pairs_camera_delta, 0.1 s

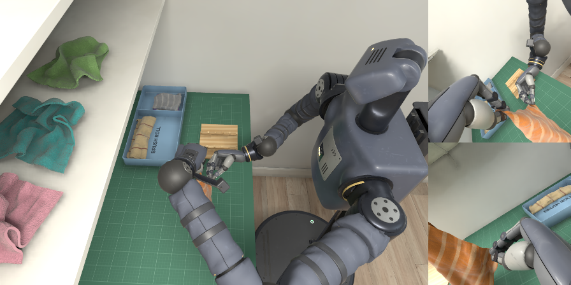R -8 116 1051, -55 81 -21, -82 -48 30, 0, tips 15 41 125, 24 47 124, 7 51 126, -10 43 56, -22 42 51. L -47 75 860, -3 45 89, -27 85 -44, 0, tips 12 -39 125, 23 -45 124, 7 -50 126, -10 -43 56, -22 -42 51. Base. Camera 1840, 0 -63 -78

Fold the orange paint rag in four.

R: position x=-4 y=-8 z=+1 rotation rx=+2.5 ry=-0.2 rz=-1.1 thumb thumb_x=+1 thumb_y=+17 thumb_z=-6 index index_x=-2 index_y=-6 index_z=-3 middle middle_x=-1 middle_y=-10 middle_z=-5 ring ring_x=-1 ring_y=+0 ring_z=+0 little little_x=+1 little_y=-1 little_z=+1 | L: position x=-2 y=+3 z=-1 rotation rx=+0.5 ry=-3.9 rz=-6.5 thumb thumb_x=+5 thumb_y=-18 thumb_z=-6 index index_x=-2 index_y=+4 index_z=-2 middle middle_x=-1 middle_y=+7 middle_z=-4 ring ring_x=+0 ring_y=+0 ring_z=+0 little little_x=+0 little_y=+0 little_z=+0 | base forward=+0 left=+0 turn_left=+0.0
